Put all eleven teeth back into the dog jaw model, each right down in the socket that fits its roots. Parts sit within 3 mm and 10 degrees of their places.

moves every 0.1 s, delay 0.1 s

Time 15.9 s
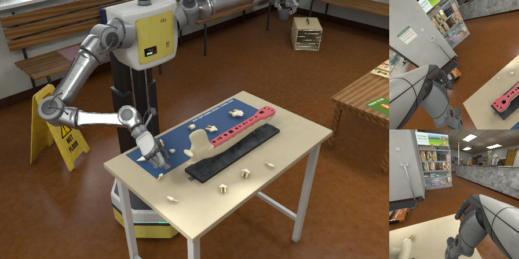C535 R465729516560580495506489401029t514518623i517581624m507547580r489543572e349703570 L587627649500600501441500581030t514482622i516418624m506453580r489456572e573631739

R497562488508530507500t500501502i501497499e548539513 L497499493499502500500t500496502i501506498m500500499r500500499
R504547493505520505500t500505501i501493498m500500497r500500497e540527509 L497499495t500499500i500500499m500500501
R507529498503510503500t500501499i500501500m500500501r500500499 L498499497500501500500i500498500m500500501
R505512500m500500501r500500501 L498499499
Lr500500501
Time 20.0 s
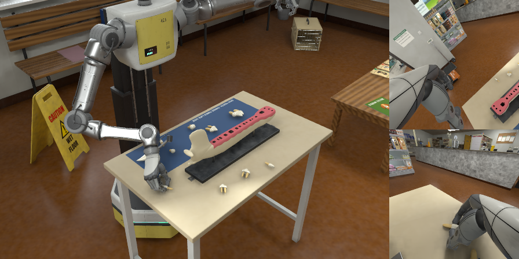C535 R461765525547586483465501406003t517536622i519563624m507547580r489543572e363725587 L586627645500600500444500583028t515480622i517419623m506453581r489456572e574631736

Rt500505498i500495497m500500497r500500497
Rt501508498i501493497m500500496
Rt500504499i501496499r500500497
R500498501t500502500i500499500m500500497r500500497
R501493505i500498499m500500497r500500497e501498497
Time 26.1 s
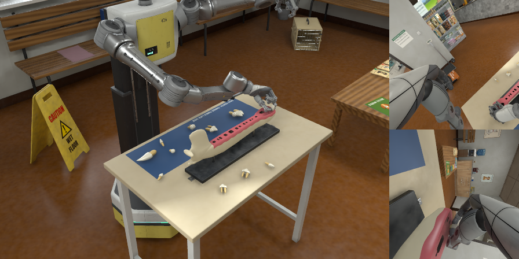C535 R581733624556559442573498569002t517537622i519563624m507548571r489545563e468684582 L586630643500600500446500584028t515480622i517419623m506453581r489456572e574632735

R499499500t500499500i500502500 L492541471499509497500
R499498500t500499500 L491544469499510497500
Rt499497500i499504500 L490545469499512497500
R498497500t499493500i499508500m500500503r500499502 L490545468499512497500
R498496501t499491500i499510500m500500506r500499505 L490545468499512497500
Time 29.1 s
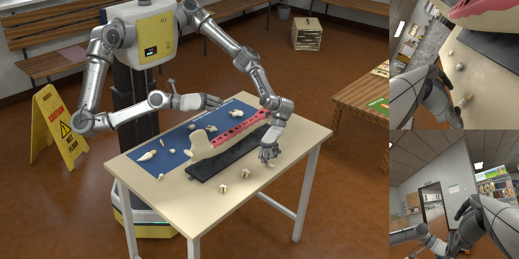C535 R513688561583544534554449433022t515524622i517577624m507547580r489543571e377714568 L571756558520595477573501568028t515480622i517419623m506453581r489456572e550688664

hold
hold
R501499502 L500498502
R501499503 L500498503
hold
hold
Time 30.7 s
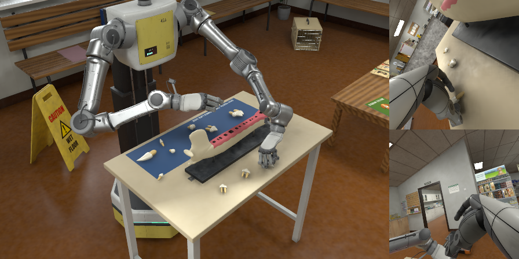C535 R513688561583544534554449433022t515524622i517577624m507547580r489543571e377715568 L571765558521595477573500569016t516472622i518427623m506453581r489456572e547690661

Lt500496500i500504501
Lt501496500i501504500
Lt501496500i501504500
Lt501496500i501505500
Lt501496500
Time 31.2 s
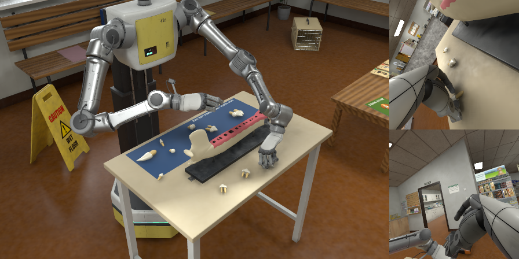C535 R513688561583544534554449433022t515524622i517577624m507547580r489543571e377715568 L571765558521595477573500569007t517466622i518431623m506453580r489456572e546690661

Lt501496501i500504501
Lt501496501i500504501
Lt500501500i500502500
Lt500497499i500502499m500500499r500500499
Lt501494497i501505497m500500497r500500497
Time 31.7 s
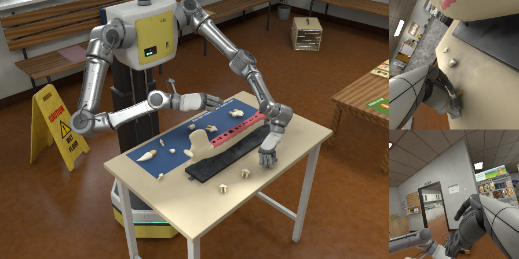C535 R513688561583544534554449433022t515524622i517577624m507547580r489543571e377715568 L571765558521595477573500569002t518462623i519435624m507453580r489456572e546690661

Lt501491497i501507497m500500496
R503498508497501500500 L500494503t500493497r500500497
R509496519493504499500 L500484503501498501500t500493498m500500497r500500497
R515496532488507498500 L497469508503492502500t500494498i501505498m500500497r500500497
R519499543483510497500 L491456518506484504500t500497499i500503499m500500497r500500497
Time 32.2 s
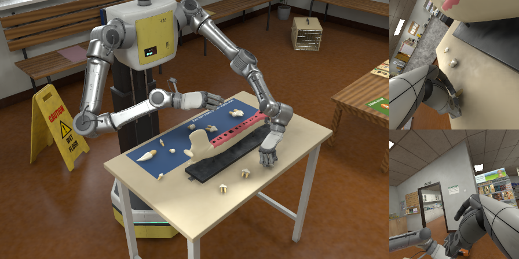C535 R515688564584545530552446434022t515524622i517577624m507547580r489543571e380718571 L571762558521595478572500570000t518461622i519436623m507453576r489456567e548690662

R520502550479512497500 L486450528508478506500t500497499m500500497r500500497
R520507551477514497500e540539574 L482449535509475507500t500496499m500500497r500499497
R520512548476516496500e533530575 L479449538509475507500t500495498i501505498m500500497
R521516545475516496500e524521568 L478451540509476506500t500494498m500499497r500499498
R521520540476514496500e518514564 L480453539508479506500t500493498i501506498r500499498
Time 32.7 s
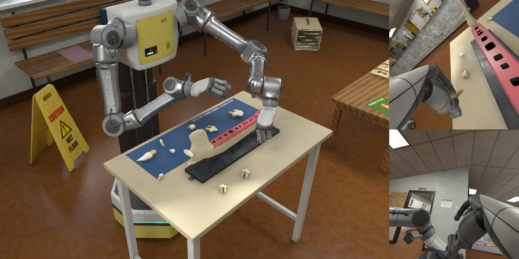C535 R525690587589544490534420450022t515524622i517577624m507547580r489543571e400739605 L563737573516599499540495591001t518461622i519435623m507453571r489455563e562686683

R524527531478512497500e514506541 L481457536507482506500t500493498i501507497m500499498
R527533523481510498500e512498497 L482460534507485505500t500493498r499499499
R523530512486506498500e512494471 L484464529506489503500t500493498
R517521499493502498500 L486469523504493502500t500493497
R510512495 L490479515t500493497
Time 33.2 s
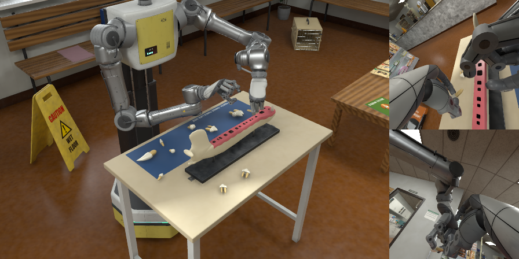C535 R537703601585529456520405477022t515524622i517577624m507547580r489543571e408741618 L553715593506599513511487599001t518460622i519436623m507452568r489454561e568679696

R503504498 L495490507502499501500t500493497
Lt500493498
Lt500495499i501505498
Lt500497499i501503499m500500501r501500501
Lt500497499m500500502r501500502
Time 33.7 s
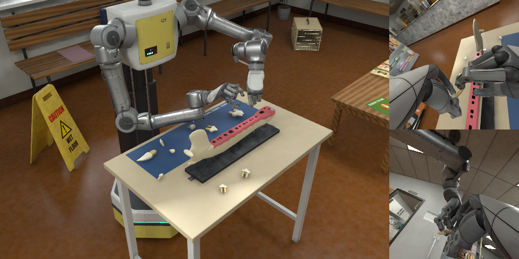C535 R540706600585527456520404479022t515524622i517577624m507547580r489543571e410740614 L551709597504599515508485599001t518460622i519436623m507452568r488454561e570677697

Lt499497499m500501503r500501502
R498499499 L498499499t500497499r500501502
hold
R498500499
L498499500
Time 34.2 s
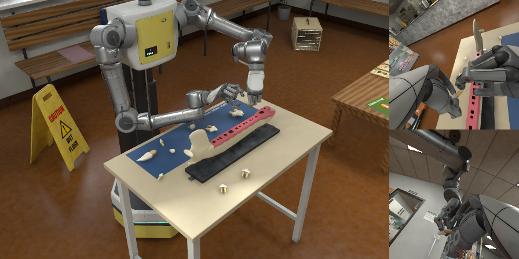C535 R540706599585528456520404479022t515524622i517577624m507547580r489543571e409740614 L551709597504599515508484598001t518461622i519435623m507453571r489455563e570677697

R498499500
R499499500t500501500i500498500
R503501498499501501500t501505500i501495500
R509503495498502502500
R512504493t501505500i501495500
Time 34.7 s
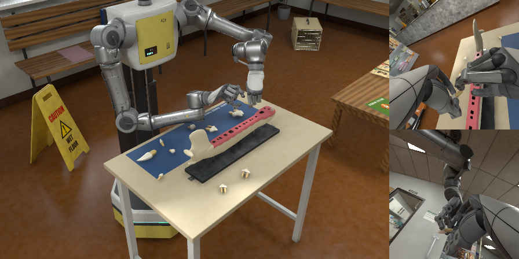C535 R542707599585528455521404480017t516527622i518574624m507547580r489543571e410740614 L550709597504599515508484598001t518461622i519435623m507453571r489455563e570677697

R512503493t501505500i500495500
R509503494t501505500i500495500
R505501496t501505500i500495500 L498499500
R501500498t501505500i501495500
Rt501505500i501495500
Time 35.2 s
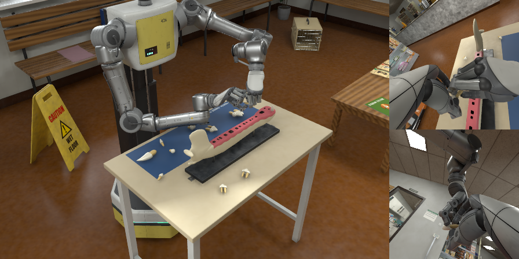C535 R547709595584528454521404480006t517535622i518566624m507547580r489543571e415738611 L550710596504599515508484598001t518461622i519435623m507453571r489455563e570677697

R499499500t501504500i501495500
Rt501505500i500495500
Rt501504500i500495500
Rt501504500i501495500
Rt500502499i501497498
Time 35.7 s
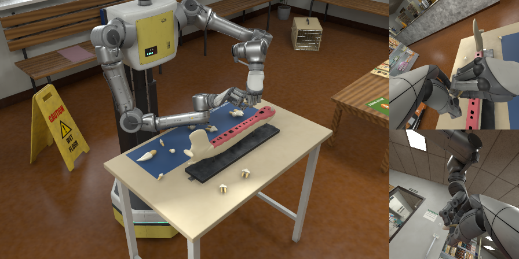C535 R547709595584528454521404480000t518540622i519560625m507547580r489543571e416738611 L550710596504599515508484598001t518461622i519435623m507453571r489455563e570677697

Rt500505498i501495496m500500498r500500498
Rt501508497i501492495m500500496r500500497
Rt501508497r500500497
Rt501508497m500500497r500500497
Rt501508497m500500497r500500497
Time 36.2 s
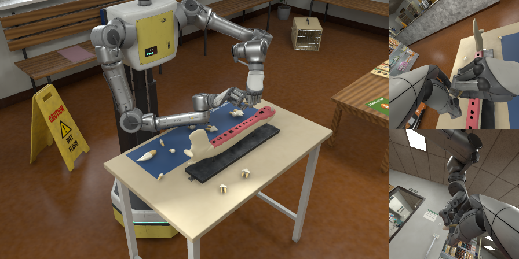C535 R547709595584528454521404480000t518541622i519560624m507547576r489543568e415738611 L550710596504599515508484598001t518461622i519435623m507453571r489455563e570677697

Rt500504498i501495498m500500497r500500497 Lt500497499i500503499m500500501
Ri501496499m500500497r500501497 Lt500499500i500501500
R499498500i501496498m500500497 L499498500t500501500i500499500m500500499
Rt500504499r500502499 Lm500500499
R498497501m500501500r500501500 L498498500t500501500i500499500
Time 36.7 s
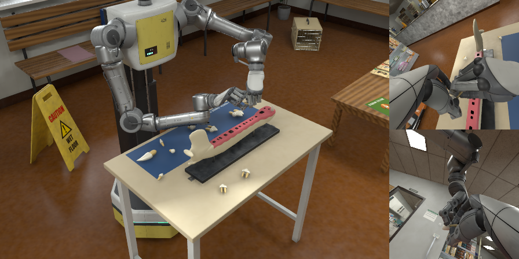C535 R547709595584528454521404480000t518540622i519560624m507547571r489544564e416738611 L551709596504599515508484598002t518462623i519434624m507453571r489455563e570677697

L498497501t500501500i500499500
R498498500 Lt500503500i500497500
L499498500500500502500t499507500i499494500m500500503r500501502
R499499500 L500499499501499506500t499507500i499494500m500500506r500501505
L501500500502497517500i499497500m500500506r500501506
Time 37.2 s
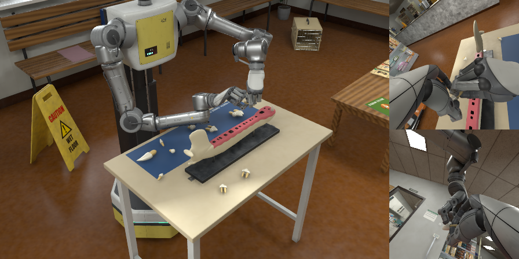C535 R547708595584528454521404480000t518540622i519560624m507548572r489545564e416738611 L550709597502599515508484598010t517467623i518429624m507453573r489456565e570677697

L503500500503495527500m500500505
Rt500505498i500495498m500500499 L504500500504494532500m500500503r500500503
R499500500r500500499 L504501500504494533500m500500502
Ri501495498 L504502500504494533500m500500502
R498500500 L503502500504494533500
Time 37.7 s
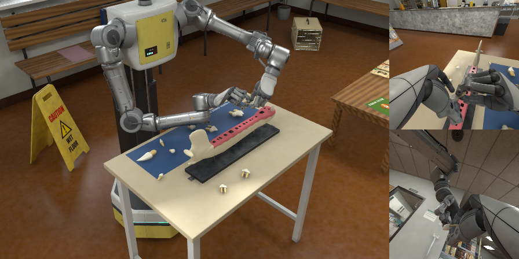C535 R547709595584528454521404480000t518540622i519560624m507548571r489545563e416738611 L551709597451585519508483598014t516471623i518428624m507453579r489456571e569680697

L502504500504494533500
L501505500504494533500
L500505501504494533500
L499505501504495532500
R498500500m500500499 L498504501504495528500
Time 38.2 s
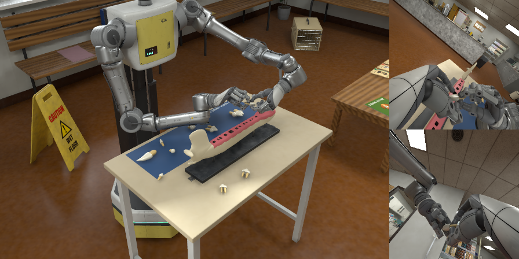C535 R547709595584528454521404480000t518540622i519560624m507548571r489545563e415738611 L550710596409538515508481598014t516471623i518428624m507453580r489456571e564690694

Rr500501499 L497503501503496522500
L498502501502498512500
Rt501506498 L498500500500499504500
Ri501494497m500500499
Rr500500499
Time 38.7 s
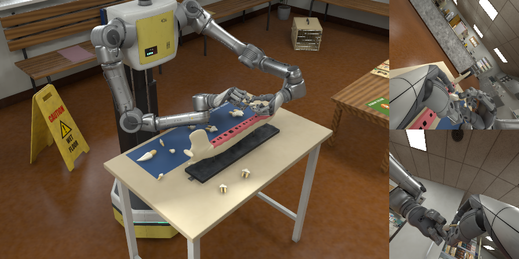C535 R547709595584528454521404480000t518540622i519560624m507548570r489546562e415738611 L550710596401511511509481598014t516471623i518428624m507453580r489456571e559696692

L498499500501501500500t500498500i500501500
Rm500501499 L496499500503502501500t501494500i500505500
L494500500505503502500
L495500500504502502500t501494500i501505500
Lt501494500i501505500
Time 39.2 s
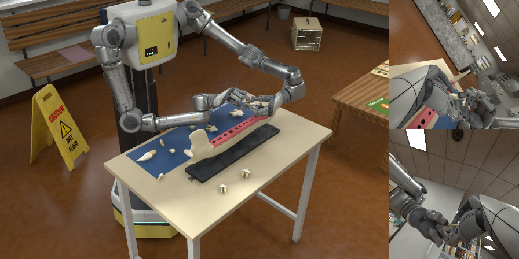C535 R547709595584528454521404480000t518540622i519560624m507549568r489546561e415738611 L549710596401508515512476596006t517465623i518432624m507453580r489456571e559695691

Lt501494500i501505500
Lt500500499i500505500
Rt500507497i501493496r500501499 Lt501497499i500501499
Lt501494498i501504498m500500499r500500499
R499499500t501507497 Lt501490497i501506496m500500496r500500497
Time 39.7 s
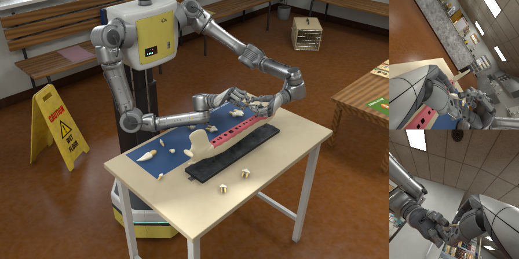C535 R547709595584528454521404480000t518540622i519560624m507549568r489547560e415738611 L549710597401508515513476596002t517463623i519436624m507453580r489456571e559695690

Rt501507497 Lt501490497i501508497
Rt500506498i501494497m500500499 Lt501490497i501507497m500500497r500500497
Rt500504499i501496498m500499500r500499501 Lt501491497m500500497r500500497
Rt500503499i500497499m500499501 Lt501491497m500500497r500500497
Rt500501500i500499500m500500501 L498498500t501491497m500500497r500500497
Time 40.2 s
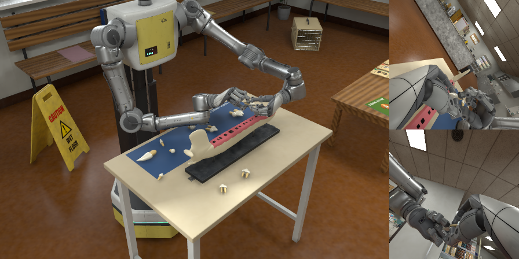C535 R547709595584528454521404480000t518540622i519560624m507548568r489546560e415738611 L549710597401508515513476596001t518462622i519436624m507453575r489456566e559695690

R499498501t500499500i500501500m500501500r500501499 Lt501491497m500500497r500499497
L498497500
R498498500t500499500 Lt501491497m500500497r500499497
R498497499t500498500i500501500 L498497500
Rt500497500i500503500
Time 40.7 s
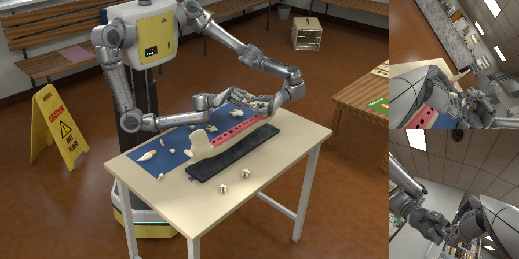C535 R547709596584528454521404480000t518539622i519562624m507549568r489547560e416738611 L549710596401508515513476596001t518461622i519436624m507453570r489455562e559695690

Rt499494500i499507500m500499503r500499503 L498498501t500492497i501508496m500499498r500498499
R498498501t499491500i499509500m500498507r500497506 L499498501500501499500
R492496504t498489500i498510499m499498508r500497507 L503499505497502495500
R483493506t498489500i499510499m499500506r500498507 L508501510494504490500
R468489500t498489500i499510499m499500504r500499505e475505501 L512501514491507485500
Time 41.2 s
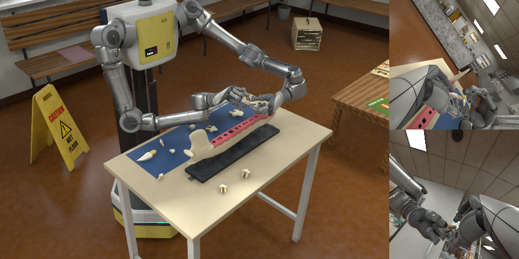C535 R545708596584528454521404480016t516528622i517573624m507547576r489544567e415738612 L550710598402513517513478597001t518461622i519436623m507452568r489453560e560695691

R454485489i499508500m500500503e462504494 L515500517488509480500t500492498
R444489477r500500502e451501487 L514500516486509478500
R440495469e444497481 L513499516486509478500
R439501465501500502500m500500501e440492479 L512499516486510478500t500492497
R441506463502500505500e439488481 L512499516486510478500t500492497
